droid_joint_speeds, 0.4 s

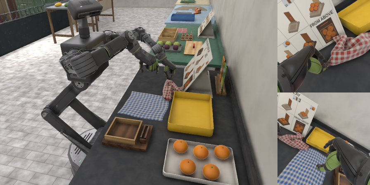R joints 115 46 -92 121 -101 78 -97, 450 -105 228, 1 18 -98, 100 -1 1, 45, tips 15 6 124, 15 88 126, 7 43 74, -10 40 66, -21 39 60. L joints 86 57 -96 110 55 -57 69, 523 210 38, -1 -17 -99, -100 -3 1, 0, tips 15 -36 124, 17 -51 124, 6 -45 63, -10 -43 56, -22 -42 51. Torso joints 327. Base. Camera 688 -1124 711, -25 83 -51, 96 27 -2

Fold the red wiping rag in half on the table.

[0.00, 0.00, 0.00, 0.00, 0.00, 0.00, 0.00, 0.53, 0.000, 0.000, 0.000, 0.000, 0.000, 0.000, 0.000, 0.000, 0.000, 0.000, 0.000, 0.000, 0.000, 0.000, 0.000, -0.03, 0.45, 0.01, 0.26, 0.05, 0.10, -0.20, 1.00, 0.000, 0.000, 0.000, 0.000, 0.000, 0.000, 0.000, 0.000, 0.000, 0.000, 0.000, 0.000, 0.000, 0.000, 0.000, 0.000, 0.000, 0.000, 0.000]
